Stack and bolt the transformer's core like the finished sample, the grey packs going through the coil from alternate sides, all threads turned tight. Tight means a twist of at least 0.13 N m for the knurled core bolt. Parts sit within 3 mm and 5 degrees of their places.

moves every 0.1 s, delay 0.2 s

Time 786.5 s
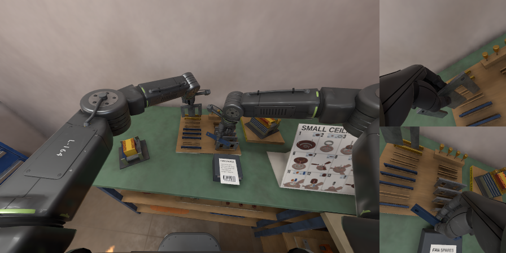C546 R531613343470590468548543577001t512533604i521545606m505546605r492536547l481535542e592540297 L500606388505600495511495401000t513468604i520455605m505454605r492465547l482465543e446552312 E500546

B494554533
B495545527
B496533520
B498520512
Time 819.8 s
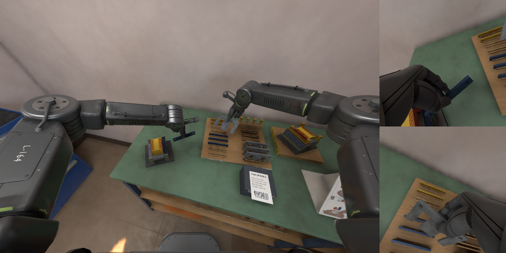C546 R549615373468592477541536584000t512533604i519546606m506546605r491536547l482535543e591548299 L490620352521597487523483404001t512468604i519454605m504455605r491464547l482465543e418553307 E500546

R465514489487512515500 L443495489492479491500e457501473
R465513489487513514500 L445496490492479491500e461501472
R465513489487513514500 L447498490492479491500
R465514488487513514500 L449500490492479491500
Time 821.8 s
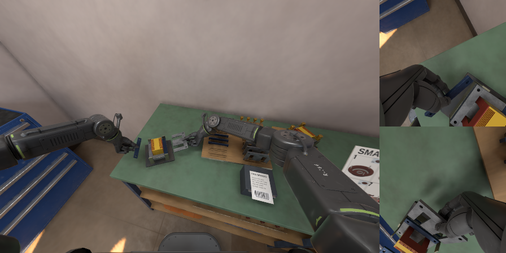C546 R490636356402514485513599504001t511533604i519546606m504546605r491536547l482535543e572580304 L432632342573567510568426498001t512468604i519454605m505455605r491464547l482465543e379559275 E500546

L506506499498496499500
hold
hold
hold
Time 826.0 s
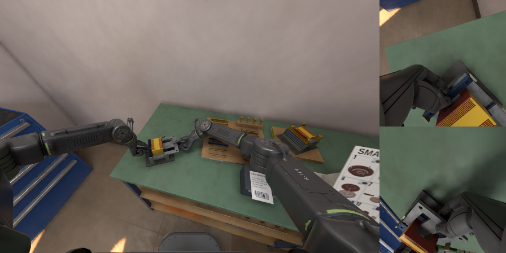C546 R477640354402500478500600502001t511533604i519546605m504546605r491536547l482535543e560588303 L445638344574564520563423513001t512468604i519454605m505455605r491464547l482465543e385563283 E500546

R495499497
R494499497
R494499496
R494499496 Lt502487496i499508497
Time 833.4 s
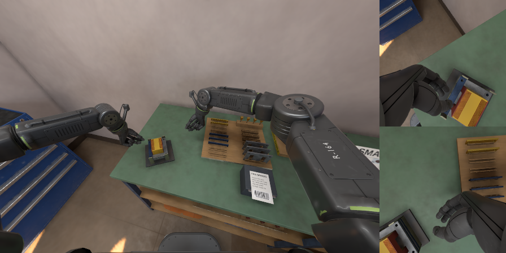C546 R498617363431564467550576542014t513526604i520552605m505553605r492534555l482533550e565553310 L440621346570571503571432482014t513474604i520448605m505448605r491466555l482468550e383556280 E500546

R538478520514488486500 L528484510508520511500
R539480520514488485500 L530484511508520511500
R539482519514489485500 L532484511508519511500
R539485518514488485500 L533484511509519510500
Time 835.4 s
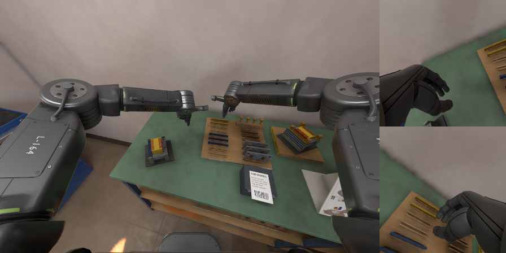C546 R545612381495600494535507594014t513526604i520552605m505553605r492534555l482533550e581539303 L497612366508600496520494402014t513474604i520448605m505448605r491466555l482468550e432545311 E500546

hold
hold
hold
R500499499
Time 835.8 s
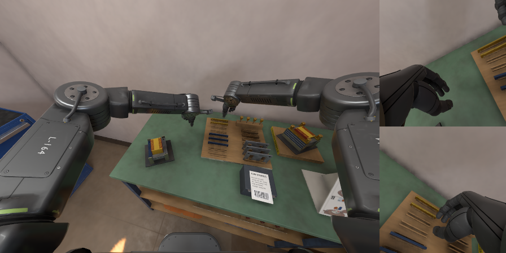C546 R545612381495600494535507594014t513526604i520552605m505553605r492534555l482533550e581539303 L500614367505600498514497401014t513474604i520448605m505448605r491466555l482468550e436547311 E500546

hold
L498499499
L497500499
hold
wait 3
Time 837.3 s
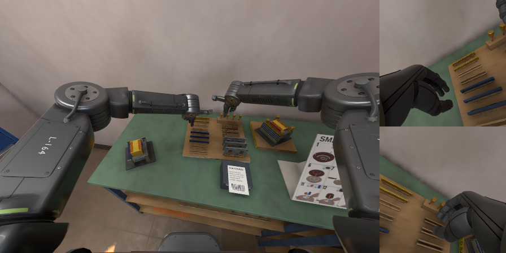C546 R546612381495600494535507594014t513526604i520552605m505553605r492534555l482533550e578539305 L501614367505600498514497401014t513474604i520448605m505448605r491466555l482468550e432547310 E500546

B492452460
B494463469
B496475479
hold
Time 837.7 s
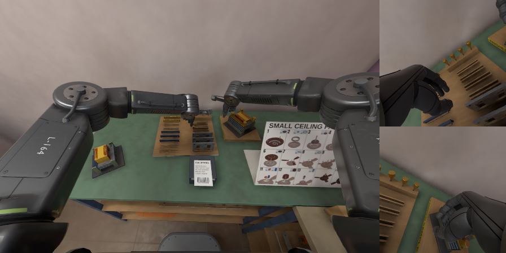C546 R545612381494600494535507594014t513526604i520552605m505553605r492534555l482533550e578539304 L500614367504600498514497401014t513474604i520448605m505448605r491466555l482468550e432547311 E500546

hold
hold
L499500499
hold
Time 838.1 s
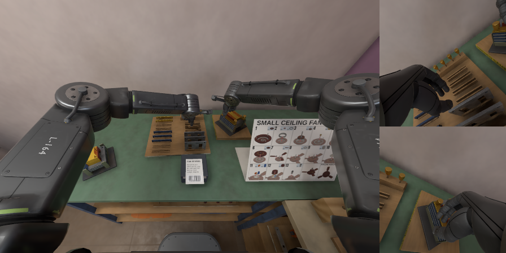C546 R545612382495600494535507594014t513526604i520552605m505553605r492534555l482533550e582540304 L500615368505600498514497401014t513474604i520448605m505448605r491466555l482468550e437548312 E500546

hold
hold
hold
hold
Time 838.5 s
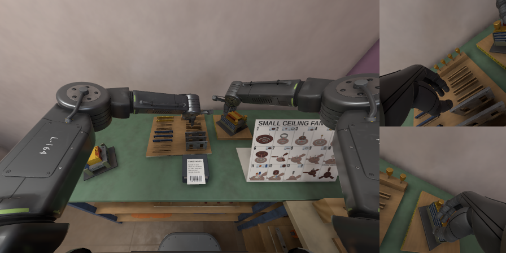C546 R546611381495600494535507594014t513526604i520552605m505553605r492534555l482533550e584540304 L501614368505600498514497401014t513474604i520448605m505448605r491466555l482468550e439548312 E500546

hold
hold
hold
L504507499501501501500
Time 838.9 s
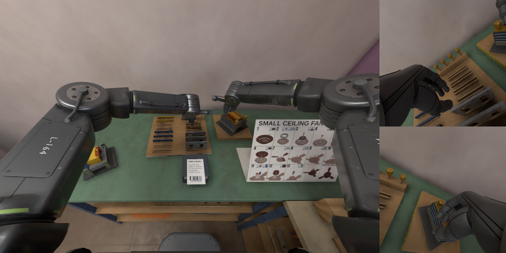C546 R546611381495600494535507594014t513526604i520552605m505553605r492534555l482533550e584540304 L501614368505600498514497401014t513474604i520448605m505448605r491466555l482468550e439548312 E500546

L507515499501503502500
L511526499502505503500
L514534499502506503500
L514537499502506503500
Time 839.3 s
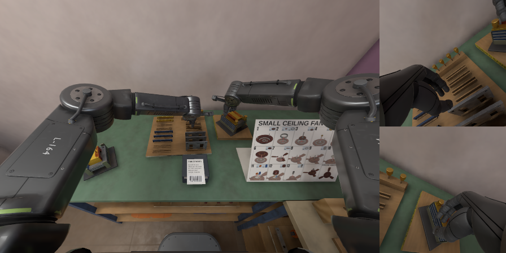C546 R546611382495600494535507594014t513526604i520552605m505553605r492534555l482533550e584540304 L502616368504600499513498401014t513474604i520448605m505448605r491466555l482468550e439549312 E500546

L512536498502505502500e514520501
L508530498502503502500
L505524498
L502518499
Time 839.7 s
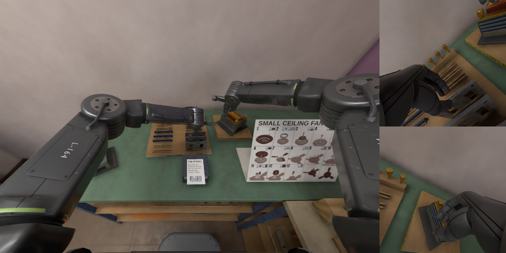C546 R546612381495600494535507594014t513526604i520552605m505553605r492534555l482533550e584540304 L506629368500600500506500400014t513474604i520448605m505448605r491466555l482468550e445556312 E500546

L501514500
L501509500
hold
hold
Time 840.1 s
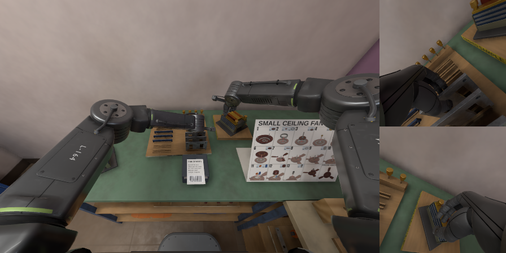C546 R546612381495600494535507594014t513526604i520552605m505553605r492534555l482533550e584540304 L507636368500600501505501400014t513474604i520448605m505448605r491466555l482468550e447560312 E500546

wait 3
L502500499
hold
hold
L502501499
hold
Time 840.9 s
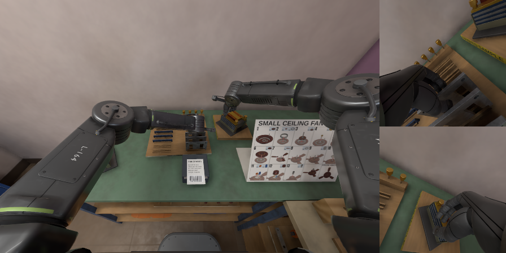C546 R546612381495600494535507594014t513526604i520552605m505553605r492534555l482533550e584540304 L507636368500600501505501400014t513474604i520448605m505448605r491466555l482468550e448561312 E500546

hold
hold
Lt500498500i500503500m500502500
Lt500495500i500505500m500504500
Li500505500m500505500
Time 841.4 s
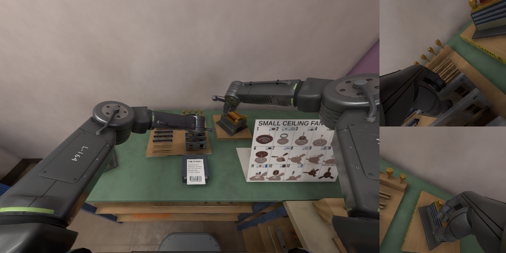C546 R546612381495600494535507594014t513526604i520552605m505553605r492534555l482533550e584540304 L507636368500600501505501400014t513474604i520448605m505448605r491466555l482468550e448561312 E500546

Lt500496500i500505500m500505500
Lt500496500i500505500m500505500
Lt500496500i500506500m500505500
Lt500498499i500502499m500501499
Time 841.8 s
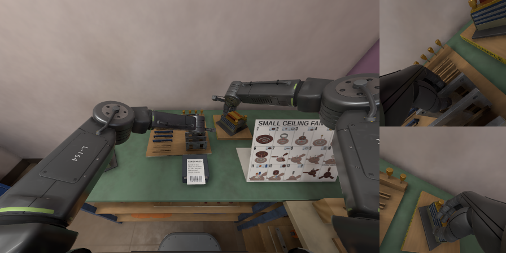C546 R546612381495600494535507594014t513526604i520552605m505553605r492534555l482533550e584540304 L507636368500600501505501400004t513470605i520453606m505453605r491466555l482468550e448561312 E500546

L501500499t501491497i499504498m500503498r500500499l500499499
Lt502484494i498506497m499505497r500500497l501500498
Lt502481492i498509496m499507496
L501499499t502483493l501500498
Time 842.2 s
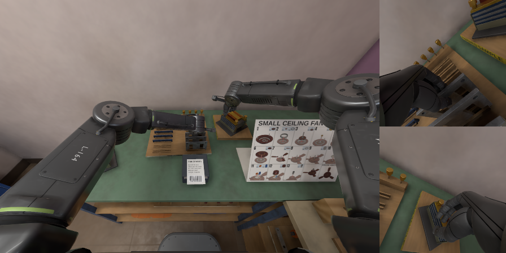C546 R546612381495600494535507594014t513526604i520552605m505553605r492534555l482533550e584540304 L507636368500600501505501400002t513469605i520455606m506454605r491466555l482467550e448561312 E500546

L501494499t502483493i498510496m499509496r500500498l501500498
L501487499i497510496r500500498
L501479499m500508496r500500498l500500498
L501472499
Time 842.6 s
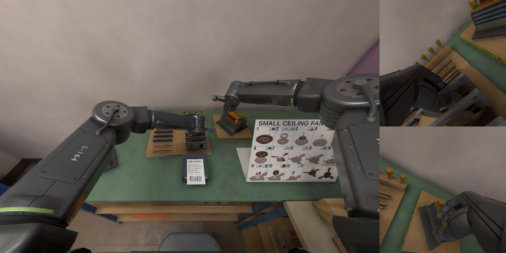C546 R546612381495600494535507594014t513526604i520552605m505553605r492534555l482533550e584540304 L507636368500600501505501400000t513468604i521455606m504455605r492466552l483467547e448561312 E500546

L501463499r500500498l500500498e490477501
L501455499e490473500
L500450499499500500500e489470499
L497450500498499499500r500499498l500499499e487471498
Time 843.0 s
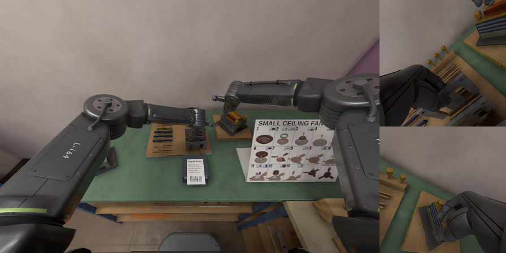C546 R546612381495600494535507594014t513526604i520552605m505553605r492534555l482533550e584540304 L507626368500600502505502400000t513468604i520455606m506455605r492467550l482467545e446556312 E500546

L491455501496497498500
L487464501494495497500
L486475500494495497500
L488483500495496498500r500499499l500499499
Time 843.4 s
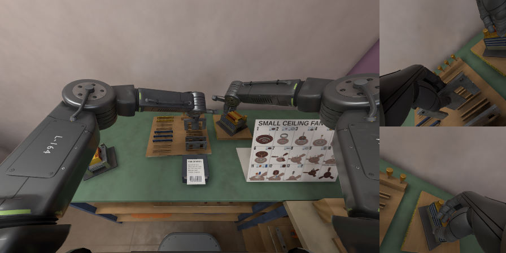C546 R546612381495600494535507594014t513526604i520552605m505553605r492534555l482533550e584540304 L505610368501600499507499400000t513468604i520455606m506455605r492466548l482466544e443546312 E500546

L493491499
L497496499
hold
hold
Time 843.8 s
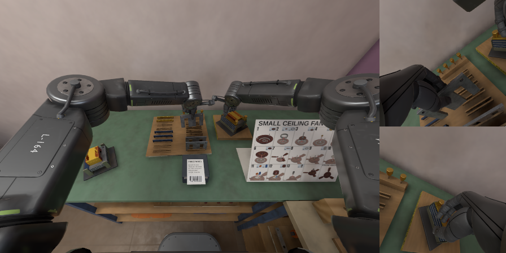C546 R546612381495600494535507594014t513526604i520552605m505553605r492534555l482533550e584540304 L502605368504600494511493401000t513468604i520455606m506455605r492465547l482465543e439543311 E500546

B500501501
B501507505
B502520513
B504534523
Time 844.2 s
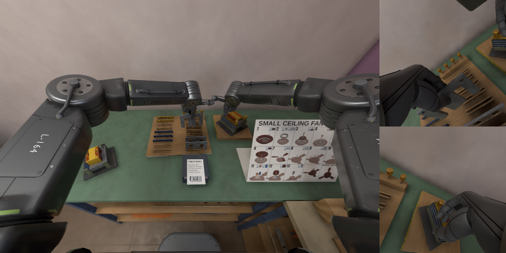C546 R546612381495600494535507594014t513526604i520552605m505553605r492534555l482533550e584540304 L501605368504600493511493401000t513468604i520455606m506455605r492465547l482465543e438543311 E500546

B504547532
B505556539
B505561542
B505562543
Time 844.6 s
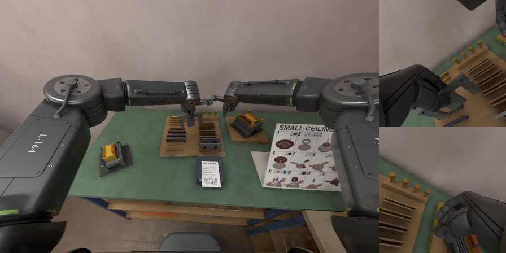C546 R544612381494600494534508594014t513526604i520552605m505553605r492534555l482533550e584539301 L499605368503600493512493401000t513468604i520455606m506455605r492465547l482465543e438543311 E500546

B505560541
B505554537
B504544530
B503531522
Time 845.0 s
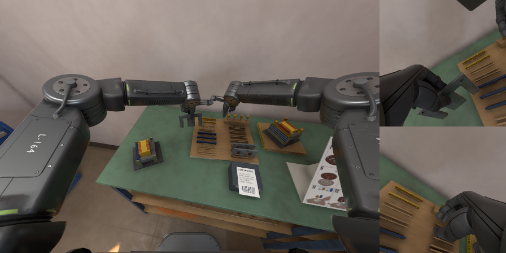C546 R545611381495600494535507594014t513526604i520552605m505553605r492534555l482533550e582539303 L500605368504600493511493401000t513468604i520455606m506455605r492465547l482465543e436543310 E500546

B502516511
hold
hold
hold
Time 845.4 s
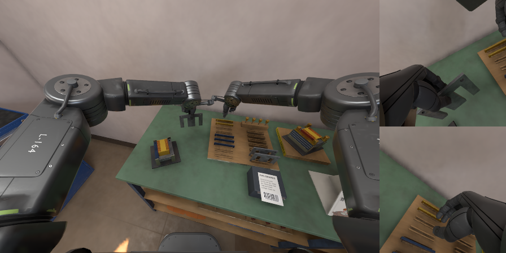C546 R546611381495600494535507594014t513526604i520552605m505553605r492534555l482533550e584539303 L501605368504600493511493401000t513468604i520455606m506455605r492465547l482465543e438543310 E500546

hold
hold
hold
hold
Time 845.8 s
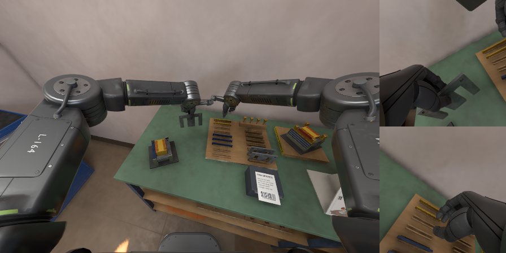C546 R544612381494600494535507594014t513526604i520552605m505553605r492534555l482533550e581539303 L500605368503600493511493401000t513468604i520455606m506455605r492465547l482465543e434543311 E500546

hold
hold
hold
hold
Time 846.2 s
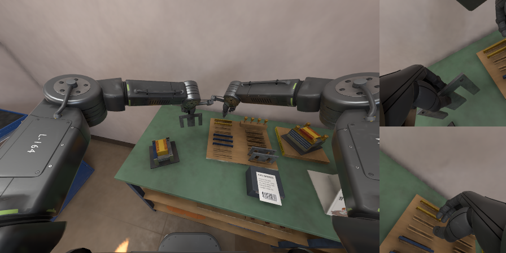C546 R545612381495600494535507594014t513526604i520552605m505553605r492534555l482533550e582539303 L500605368504600493511493401000t513468604i520455606m506455605r492465547l482465543e435543311 E500546

R499500498
R501503494501497499500e505506499
R504508489502494498500e513512496
R506516482504490497500
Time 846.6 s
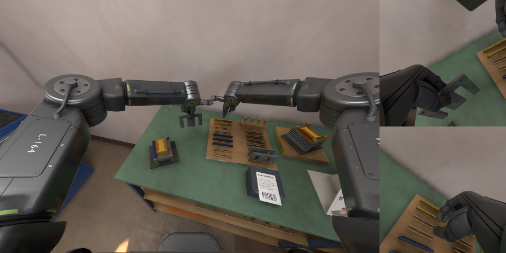C546 R545612381495600494535507594014t513526604i520552605m505553605r492534555l482533550e581539303 L500605368504600493511493401000t513468604i520455606m506455605r492465547l482465543e435543311 E500546

R508524479505488496500
R507533481504489497500
R504540487503493498500e509527498
R502545493e501535503
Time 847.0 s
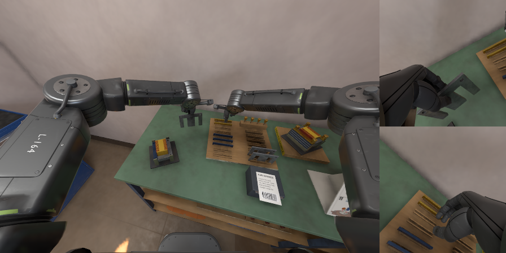C546 R547616377498600498526503597014t513526604i520552605m505553605r492534555l482533550e587542301 L500605368504600493511493401000t513468604i520455606m506455605r492465547l482465543e435543311 E500546

R500546497e496533505 Lm499509495r499499500
R500542498
R499538498
R499530498
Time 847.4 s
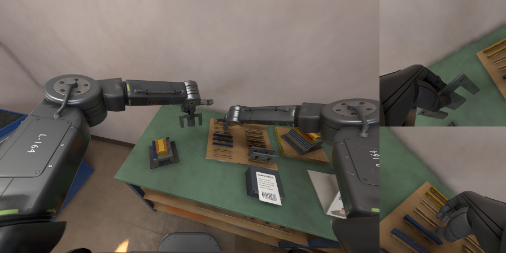C546 R548631374500600500520500598014t513526604i520552605m505553605r492534555l482533550e589552301 L500605368504600493511493401000t513468604i520455606m506455605r492465547l482465543e435543311 E500546

R499523498
R500517498
R500513499
R499508499
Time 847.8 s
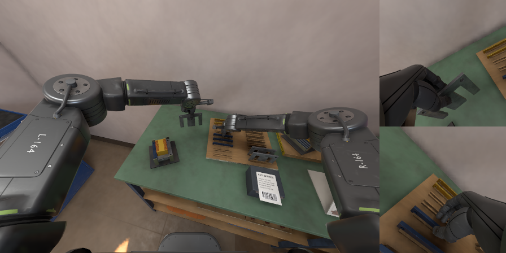C546 R548642374500600500520500598014t513526604i520552605m505553605r492534555l482533550e587558302 L500604368504600493511493401000t513468604i520455606m507455605r491464547l482465543e435542311 E500546

hold
hold
hold
R500499498
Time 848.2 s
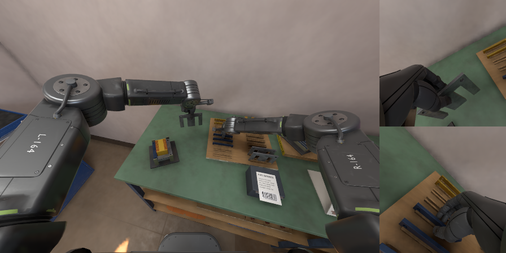C546 R548646374500600500520500598014t513526604i520552605m505553605r492534555l482533550e586561302 L500604368504600493511493401000t513468604i520455606m507455605r491464547l482465543e435542311 E500546

hold
Rt500504500i500495500m500495500 L497499498499499499500
L493499496498498498500
Rt500504500i500494500m500495500 L486500494496495496500
Rt500504500i500494500m500495500 L479501492495493493500
Rt500504500i500494500m500500499 L471502490493490491500
Rt500503500i500499499m500500499 L465502488491488489500
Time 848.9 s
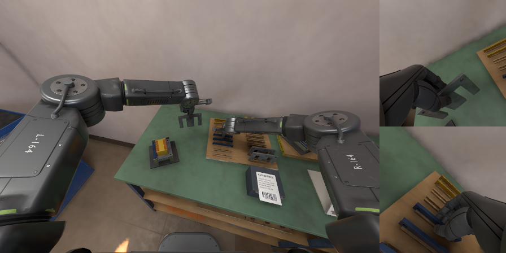C546 R548646374500600500520500598007t513529604i520548606m505549605r492534555l482533550e586561302 L499604367505600492513492401000t513468604i520455606m507455605r491464547l482465543e433543310 E500546

Rt500505498i499496498m500496498l500500499 L459502486489487488500e460505489
Rt501510496i498492496m499494498r500500497l501500498 L456502485489486487500e457506486
Rt502514494i498491496m499492497 L454502484489485486500e456506483
Ri498492496m499494498l501500498 L453503484488485486500e456509480
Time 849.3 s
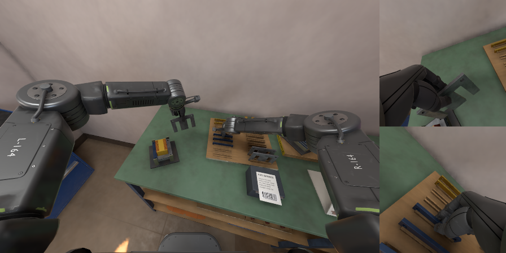C546 R548646374500600500520500598003t513531605i520546607m505548605r492534555l482533550e586561302 L488606364519597484524479405000t513468604i520455606m507455605r491464547l482465543e421545308 E500546

R499496498i498493496m500495498r500500498l501500498 L453503483488485486500e457509477
R499490497r500500498 L453503483488485486500t503483493i498509496
R499482498i498492496r500500498l500500498 L453503483489485486500
R499474498 L453504483489485486500
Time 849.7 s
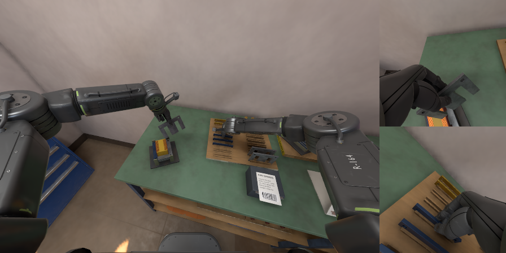C546 R548646374500600500520500598001t513532604i520545606m505545605r492534553l483533548e586561302 L473607358538589476535462414000t513468604i520455606m507455605r491464547l482465543e406547301 E500546

R498470498498502501500r500500498l500500498e502482500 L455505483489485486500
R496471498496506503500e498481502 L456506483489485486500
R492475498493511506500 L458507484489485486500
R489482498492514508500r500501498l500501499 L459508484489485486500
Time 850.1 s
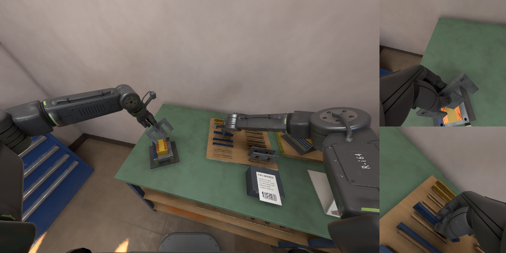C546 R548639374500600500520500598001t513532604i520545606m505546605r492534550l482533545e588557302 L459608353556578474542446427000t513468604i520455605m507455605r491464547l482465543e392551291 E500546

R486487497490517509500 L461509484489485486500
R484492495490518509500 L463509484489485486500
R480494493490518509500 L466511484489485486500
R478496491490518509500 L469512485489485485500
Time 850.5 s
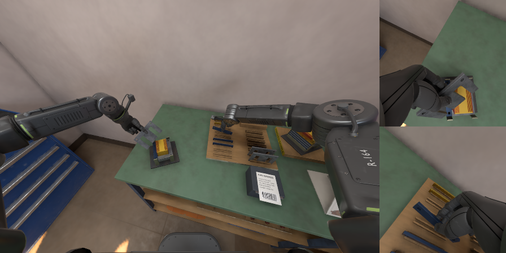C546 R544633373491599492534511593001t513532604i520545606m505546605r492534548l482533544e586553303 L445611348573564476543430443000t514468604i520455605m507455605r491464547l482465543e383555281 E500546

R476497490490518509500 L472514486489485485500
R474499489490519509500 L475515487489485486500
R471501488490519509500 L479517487489485486500
R468502486491519510500e480505508 L483519488489485486500
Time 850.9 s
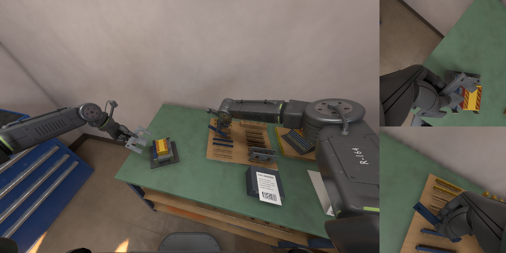C546 R538631371480597484549524584001t513532604i520545606m505546605r492535548l482534544e582554305 L436615345585550482539418458000t514468604i520455605m507455605r491464547l482465543e378558272 E500546

R464503484491518510500t501513495m499494496r500501499l500501499 L488522489489485486500
R462504482491518509500 L491524490489484486500
R459505481491518509500 L496525491489485487500
R457506480491519509500 L501526492490486487500e502511500
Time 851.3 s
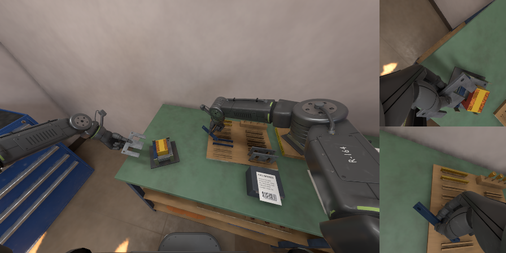C546 R527632367465592480563539568001t513532604i520545606m505546605r492535548l482534544e576556307 L429620341594533492530408476000t514468604i520455605m507455605r491464547l482465543e376562267 E500546

R454506480491519510500 L505525493491487488500e503511503
R452506479491519510500 L508523494492489490500
R451505479491518510500 L507519496494491492500
R452504479492517509500e474511503 L506513497495493495500
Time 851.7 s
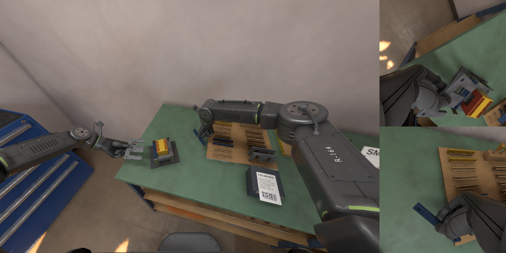C546 R510634361450584480571553546001t512532604i520545606m504546604r492535547l482535543e569559309 L428630339599515508516401494000t514468604i520455605m507455605r491464547l482465543e376566266 E500546

R456502482493515509500e475509503 L505508497497496497500
R462501484494513508500
R470499488495510506500 L502501499500499499500
R479498491496508504500
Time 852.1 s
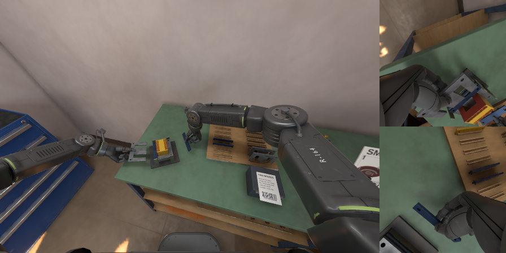C546 R495635355439577483572564527001t512532604i520545606m504546604r492535547l482535543e561563311 L429635338598509515509400501000t514468604i520455605m507455605r491464547l482465543e377568266 E500546

R487498494497505503500
R494499496
hold
hold
